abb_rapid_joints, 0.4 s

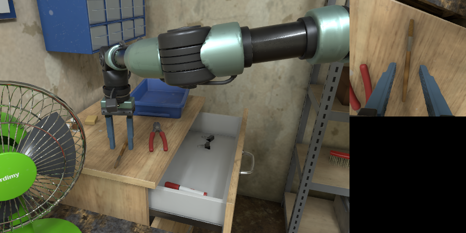R joints -21 81 98 65 -85 -80 32, 577 -106 173, 0 0 -100, 97 24 0, 40. Torso joints 557. Camera 247 468 558, 27 -87 -42, -96 -30 1
MoveAbsJ [-21.1,81.1,97.6,64.6,-85.1,-79.6,31.6], vmax, fine, tool0;
g_MoveTo 40.0;
Set_torso [557.1];

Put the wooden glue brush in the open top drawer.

MoveAbsJ [-20.8,79.6,98.0,63.8,-84.1,-78.4,32.3], vmax, fine, tool0;
g_MoveTo 0.0;
